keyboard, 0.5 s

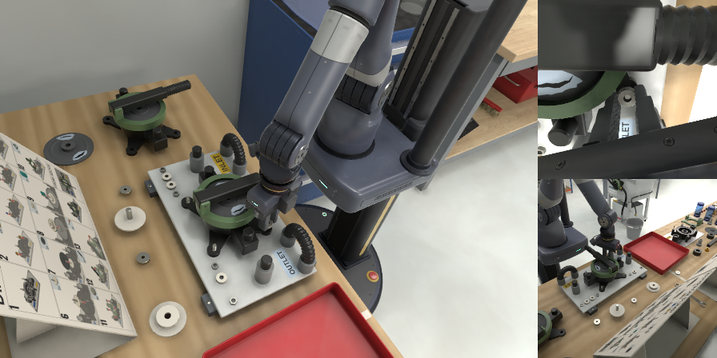R 90 702 519, 0 100 0, 67 0 74, 20. Base. Camera 740, 10 74 67, 99 -13 0

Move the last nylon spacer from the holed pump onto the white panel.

> a17 r54 s36 e4 x6
